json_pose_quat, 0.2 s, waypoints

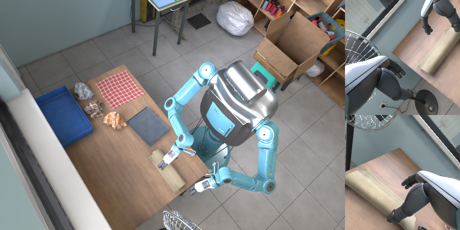R 536 9 93, -2 0 -100, 100 -2 -2, 88, tips 15 -5 124, 21 98 126, 4 98 126. L 504 230 111, 6 -2 -100, -97 24 -6, 46, tips 15 -17 124, 21 -77 125, 4 -78 125. Base. Camera 948 261 1505, -39 -31 -87, -78 61 13
{"right": {"position": [0.536, 0.009, 0.093], "rotation": [0.007, -0.713, -0.701, 0.004], "gripper": 0.088, "thumb": [0.015, -0.005, 0.124], "index": [0.021, 0.098, 0.126], "middle": [0.004, 0.098, 0.126]}, "left": {"position": [0.504, 0.230, 0.111], "rotation": [0.020, -0.616, 0.787, -0.025], "gripper": 0.046, "thumb": [0.015, -0.017, 0.124], "index": [0.021, -0.077, 0.125], "middle": [0.004, -0.078, 0.125]}, "base": [0.000, 0.000, 0.000]}

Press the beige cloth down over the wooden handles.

{"right": {"position": [0.533, -0.005, 0.092], "rotation": [0.022, -0.712, -0.702, 0.021], "gripper": 0.096, "thumb": [0.015, -0.012, 0.123], "index": [0.021, 0.105, 0.125], "middle": [0.004, 0.106, 0.126]}, "left": {"position": [0.508, 0.215, 0.108], "rotation": [-0.001, -0.629, 0.777, -0.003], "gripper": 0.075, "thumb": [0.015, 0.000, 0.124], "index": [0.021, -0.094, 0.125], "middle": [0.004, -0.094, 0.125]}}
